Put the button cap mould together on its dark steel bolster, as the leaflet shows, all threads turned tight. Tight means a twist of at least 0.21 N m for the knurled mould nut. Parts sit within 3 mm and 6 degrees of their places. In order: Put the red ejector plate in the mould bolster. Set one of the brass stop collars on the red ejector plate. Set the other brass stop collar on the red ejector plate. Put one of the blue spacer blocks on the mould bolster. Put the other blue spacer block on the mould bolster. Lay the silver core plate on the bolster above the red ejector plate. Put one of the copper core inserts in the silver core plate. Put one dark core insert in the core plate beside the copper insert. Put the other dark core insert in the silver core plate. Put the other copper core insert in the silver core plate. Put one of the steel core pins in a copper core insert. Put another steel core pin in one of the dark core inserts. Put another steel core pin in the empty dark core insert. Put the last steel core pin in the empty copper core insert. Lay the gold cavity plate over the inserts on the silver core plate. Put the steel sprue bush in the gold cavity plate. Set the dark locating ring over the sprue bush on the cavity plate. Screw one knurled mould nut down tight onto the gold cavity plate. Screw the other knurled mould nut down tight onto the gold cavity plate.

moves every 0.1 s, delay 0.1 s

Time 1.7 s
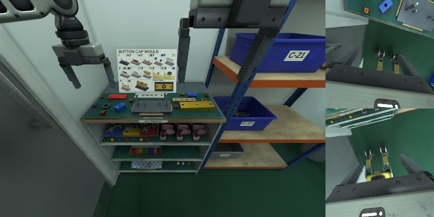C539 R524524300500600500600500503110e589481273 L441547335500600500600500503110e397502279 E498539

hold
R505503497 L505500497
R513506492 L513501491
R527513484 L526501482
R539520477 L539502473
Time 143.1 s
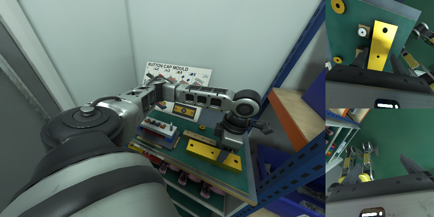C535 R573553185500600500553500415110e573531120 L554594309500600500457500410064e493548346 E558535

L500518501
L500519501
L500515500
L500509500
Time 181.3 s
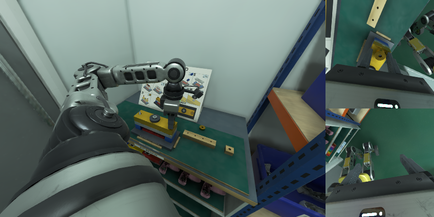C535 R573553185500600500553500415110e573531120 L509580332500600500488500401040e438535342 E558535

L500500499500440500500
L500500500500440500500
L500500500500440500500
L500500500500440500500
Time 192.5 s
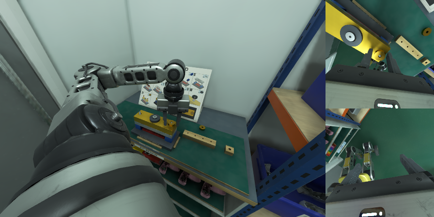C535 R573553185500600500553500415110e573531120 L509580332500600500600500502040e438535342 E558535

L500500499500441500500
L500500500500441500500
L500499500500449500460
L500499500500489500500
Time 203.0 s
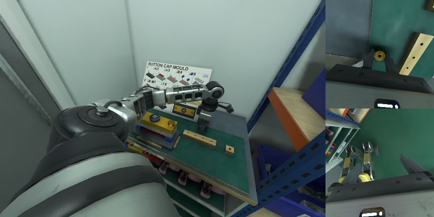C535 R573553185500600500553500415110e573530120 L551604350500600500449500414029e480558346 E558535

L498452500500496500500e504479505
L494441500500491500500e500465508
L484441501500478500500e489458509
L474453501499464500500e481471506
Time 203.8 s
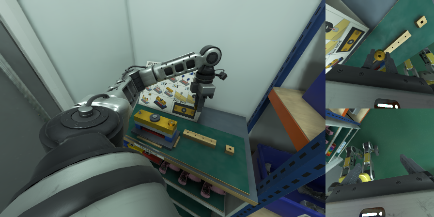C535 R573552185500600500553500415110e573530120 L537572350500600500515500401029e469541350 E558535

L465500501499449500500
L465500501499449500500
L465500501500449501500
L465500501500449500500
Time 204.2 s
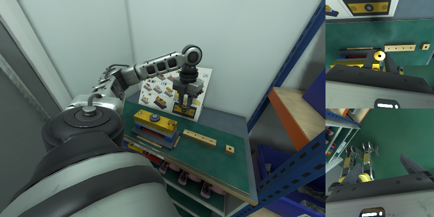C535 R573552185500600500553500415110e573530120 L522572350501600500579500439029e453539348 E558535

L465500500500449500500
L465500500499450500500
L466500501499450500500
L465500501500449500500
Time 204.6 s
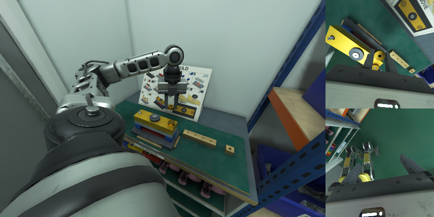C535 R573552185500600500553500415110e573530120 L507572351500600500600500509029e437534342 E558535

L465500501500449500500
L465499501500450500500
L465499500500450500500
L465500500500450501500e473487472
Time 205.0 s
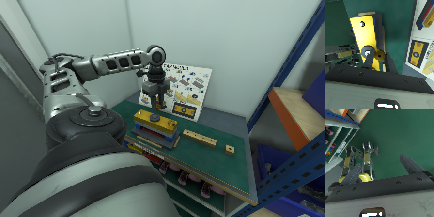C535 R573552185500600500553500415110e573530120 L492572351501600500566500575029e423527331 E558535

L465500501500450501500e476489472
L467500501500452500500e480489472
L474503501500462500500
L483505500500474500500
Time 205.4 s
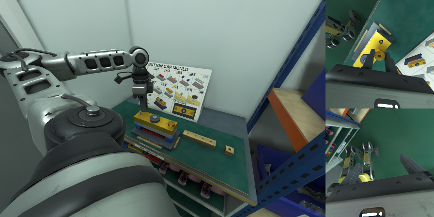C535 R573553185500600500553500415110e573531120 L477573351500600500498500600029e413522319 E558535

L491504500500487500500
L497501500500496500500
hold
hold
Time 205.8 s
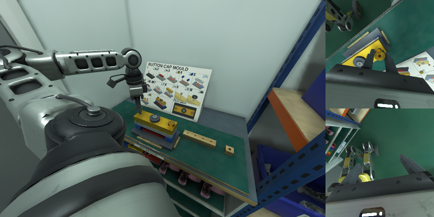C535 R573553185500600500553500415110e573531120 L472575351500600500474500596029e410520314 E558535

L501501500
L501503500500500500500
L500504500
L500505500
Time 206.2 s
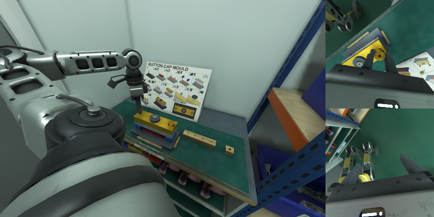C535 R573553185500600500553500415110e573531120 L473575351500600500474500596029e410520315 E558535

L500508500
L500510500
L500506500
L500502500
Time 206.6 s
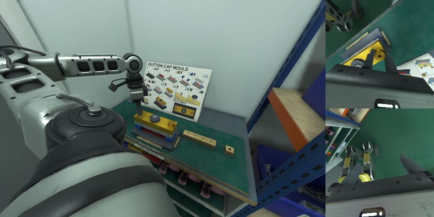C535 R573553185500600500553500415110e573531120 L472579351500600500474500597029e410520315 E558535

hold
hold
L500500501501524500500
L500500501500549500500e499506501
L500500501500559500500
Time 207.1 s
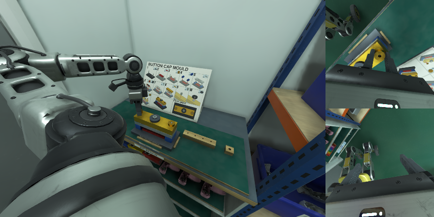C535 R573553185500600500553500415110e573531120 L472579351500600500498500600029e410520315 E558535

L500500501501559500500
L501500501500560500500e500506502
L501500500500560500500
L501500500500560500500
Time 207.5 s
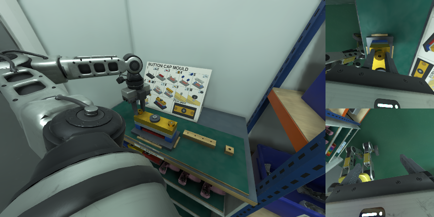C535 R573553185500600500553500415110e573531120 L473579352500600500576500565029e410522315 E558535

L500500500500560500500e500505501
L500500500500560500500
L500500500500560500500
L500500500500560500500e500505501
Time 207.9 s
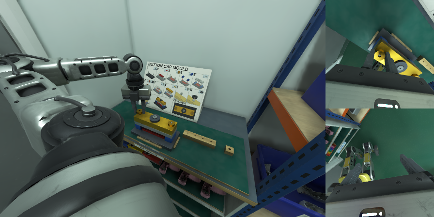C535 R573553185500600500553500415110e573531120 L473579352500600500599500483029e410524316 E558535

L500500500500559500500
L500500500500559500500
L500500500500560500500e499504500
L500500500500560500500
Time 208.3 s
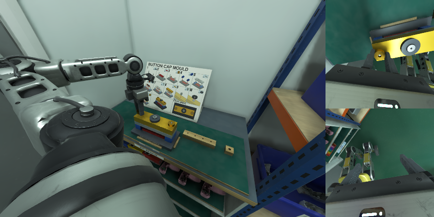C535 R573553185500600500553500415110e573531120 L473579351500600500549500413029e410526316 E558535

L499500500500560500500
L499500500500560500500e500503500
L499500500500560500500
L499500500500560500500e501504501
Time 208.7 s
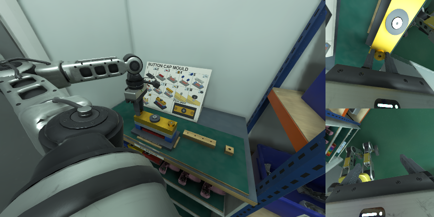C535 R573553185500600500553500415110e573531120 L473579351500600500464500407029e410527316 E558535

L499500500500560500500
L499500501500559500500
L499500501500559500500e500506501
L499500501500560500500
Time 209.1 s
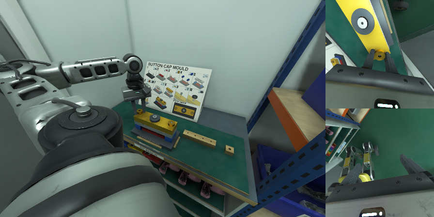C535 R573553185500600500553500415110e573531120 L473579351500600500405500469029e410528316 E558535

L499500501501560500500
L500500501501560500500
L500500501500556500500e500505501
L500500501500535500500
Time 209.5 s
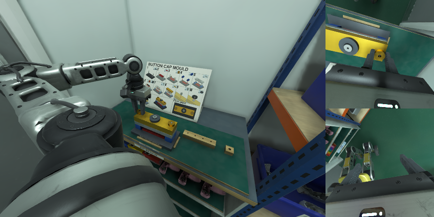C535 R573553185500600500553500415110e573531120 L473579351500600500416500554029e410529316 E558535

L500500501500513500500
hold
hold
L500500501500475500511
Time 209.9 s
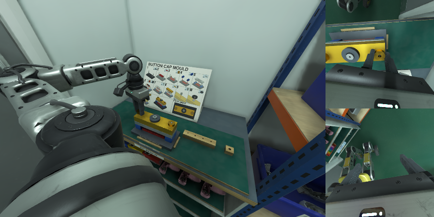C535 R573553185500600500553500415110e573531120 L473579351500600500429500570029e410531316 E558535

L500500501500450500500
L500500500500440500500
L501500499500440500500e500499500
L501500499500440500500
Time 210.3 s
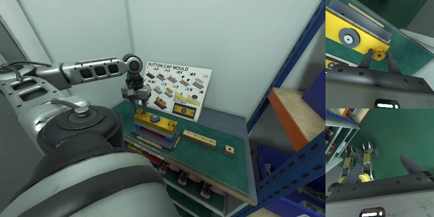C535 R573553185500600500553500415110e573531120 L473579352500600500400500509040e410529316 E558535

L500500500500440500500
L500500500500440500500e500498500
L500500500500440500500
L500500500500440500500
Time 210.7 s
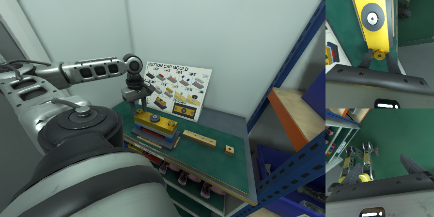C535 R573553185500600500553500415110e573531120 L473579351500600500430500428040e410528316 E558535

L500500500500440500500e500499500
L500500500500440500500
L500500500500440500500
L500500500500440500500
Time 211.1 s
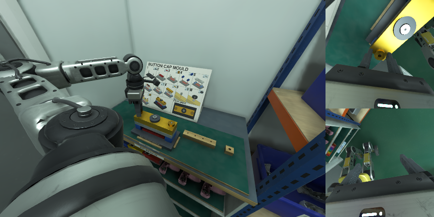C535 R573553185500600500553500415110e573531120 L473579351500600500512500401040e410527316 E558535

L500500500500440500500e500499500
L500500501500440500500
L500500501500440500500
L500500500500440500500
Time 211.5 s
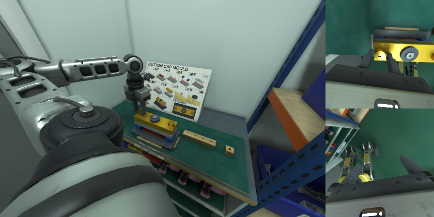C535 R573553185500600500553500415110e573531120 L473579352500600500585500447040e410526316 E558535

L500500500500440499500e499498498
L500500500500440499500
L500500500500440500500
L500500499500440500500e500496499
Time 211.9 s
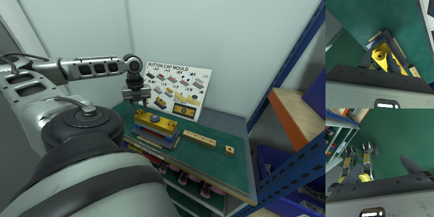C535 R573553185500600500553500415110e573531120 L473579352500600500595500532040e410524315 E558535

L500500499500440500500
L500500500500440500500
L500500500500448500460e501497500
L500500500500490500500
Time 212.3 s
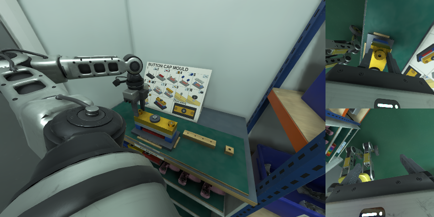C535 R573553185500600500553500415110e573531120 L473580351500600500536500593040e410522315 E558535

L500500500500534500500
L500500500500556500500e500505501
L500500500500560500500
L500500500500560500500
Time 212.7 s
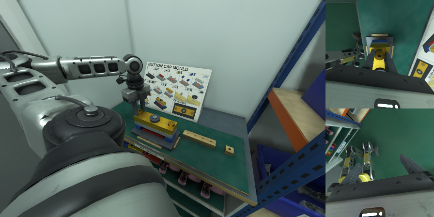C535 R573553185500600500553500415110e573531120 L473579351500600500574500567027e410522315 E558535

L500500500500560500500e500505501
L500500500500560500500
L500500500500560500500
L500500500500560500500e500505501
